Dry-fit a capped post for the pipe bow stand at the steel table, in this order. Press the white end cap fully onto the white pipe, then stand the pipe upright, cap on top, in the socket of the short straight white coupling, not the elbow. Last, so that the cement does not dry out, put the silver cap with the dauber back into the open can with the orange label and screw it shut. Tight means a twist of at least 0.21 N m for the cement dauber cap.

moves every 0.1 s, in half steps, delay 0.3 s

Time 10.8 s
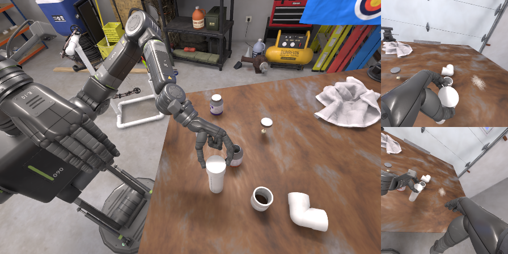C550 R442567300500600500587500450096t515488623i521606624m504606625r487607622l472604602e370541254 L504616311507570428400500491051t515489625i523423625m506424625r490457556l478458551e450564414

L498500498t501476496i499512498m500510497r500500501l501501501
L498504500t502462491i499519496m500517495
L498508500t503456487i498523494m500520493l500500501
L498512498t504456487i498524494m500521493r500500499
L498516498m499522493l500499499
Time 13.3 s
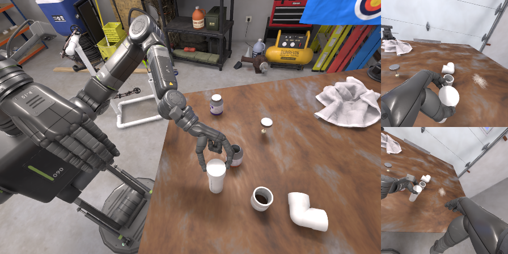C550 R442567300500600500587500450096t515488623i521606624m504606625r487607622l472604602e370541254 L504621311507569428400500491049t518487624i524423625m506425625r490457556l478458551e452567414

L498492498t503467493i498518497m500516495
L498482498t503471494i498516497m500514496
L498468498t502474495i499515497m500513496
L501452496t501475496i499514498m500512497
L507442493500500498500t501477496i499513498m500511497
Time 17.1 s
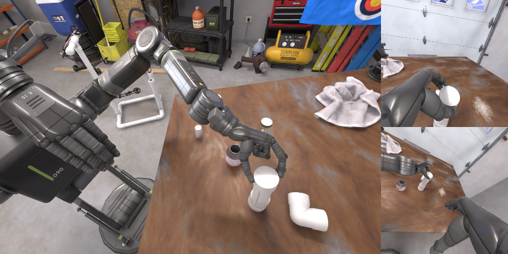C550 R442567300500600500587500450096t515488623i521606624m504606625r487607622l472604602e370541254 L534607297515568428401512491050t521489625i524423626m506426625r490457556l478458551e461569395

L498506500
L496506501
hold
hold
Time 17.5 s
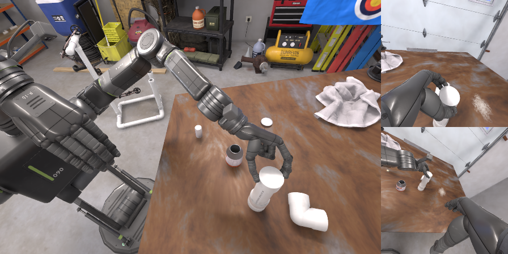C550 R442567300500600500587500450096t515488623i521606624m504606625r487607622l472604602e370541254 L537609297509568427400504491050t521489625i524423626m506425625r490457556l478458551e462571394

L498496498
hold
hold
L496500499t499480497
L496504501
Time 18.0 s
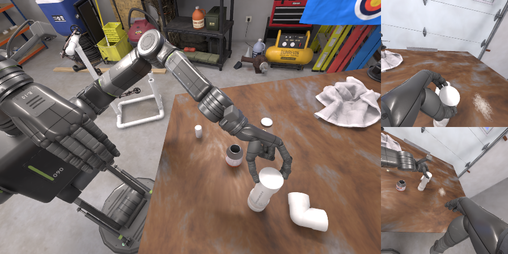C550 R442567300500600500587500450096t515488623i521606624m504606625r487607622l472604602e370541254 L537610297509568427400504491050t521489625i524423626m506425625r490457556l478458551e462571394

L496510501
L496512501
L496514499
L496510499
L496508501
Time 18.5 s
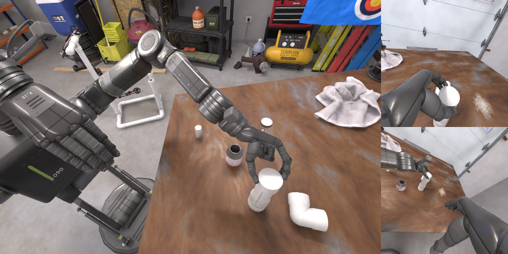C550 R442567300500600500587500450096t515488623i521606624m504606625r487607622l472604602e370541254 L537611297509568427400504491050t520489625i524423626m506425625r490457556l478458551e462572394

L498508500
hold
hold
L498508500
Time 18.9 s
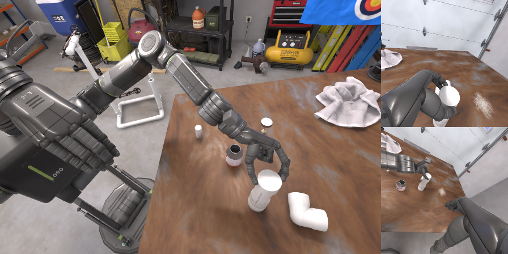C550 R442567300500600500587500450096t515488623i521606624m504606625r487607622l472604602e370541254 L536613297510568427400505491050t521489625i524423626m506425625r490457556l478458551e462572394

Rr500499500
Ri501500500m501500500r500480501l501492504
Ri502500500m502500500r501448487l503463506
Ri502500500r502437457l507439486
Rr502458447l506446460
Rr502486460l505473456
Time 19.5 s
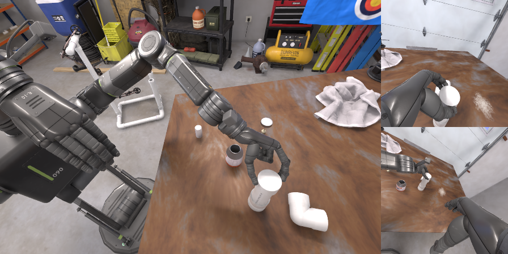C550 R442567300500600500587500450096t515488623i522605624m504606625r487594623l472599605e370541254 L536613297510567427400505491050t521489625i524423626m506425625r490457556l478458551e462572394

Rr501499487l501496473
Rr500500498l500500491
R500500498t500502501i501494501m500497500r500500497l500501495 Lt499485499i499508499m499507498
R508508501504500497500t500505501i501492501m500495500 Lt500495500i500503500m500502500
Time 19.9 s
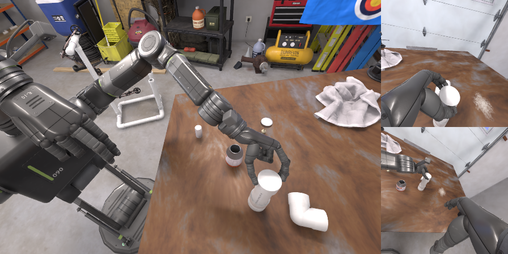C550 R442567300500600500587500450096t515488623i523606624m506606625r490540569l479538567e370541254 L536613297510567427400505491050t521489625i524423626m506425625r490457556l478458551e462572394

R519522505509500495500t500504501i500493501 Lt500501500i500499500m500499500
R538542508517502489500t500506501i500496500m500495500l500500499 L498508498t500501500
R554558512524502484500t500505500m500495500 Lt499501500i500498500m500498500
R565570514528502482500t500502500i500501500m501500500 Lt499502500i500498500m500497500
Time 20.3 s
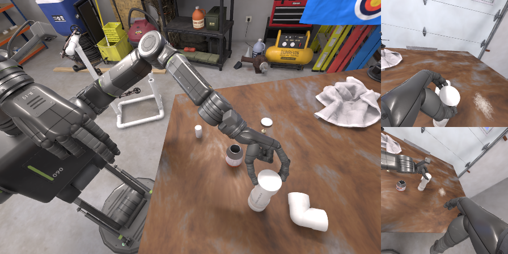C550 R443569300501600502587500450094t515491624i524599625m506603625r490540566l479539560e371542253 L536613297510567427400505491051t522490625i525422626m506425625r490457556l478458551e463572394

R569576516530502481500t500509501i500496500m500496500r500500499l500500499 L498496498t498505500i500493500m500493500r500501502l500501501
R569578518530502481500t500501500i499500500m500498500r499500500 L496486499t496510500i499488500m500486500r500503503
R568578520531502481500i500500499r500500501 L496476501t495508500r500502506l501502505
R570578520531502479500i500502500r500500501l501500500e538546482 L496466503t496503500r500501504l501501503
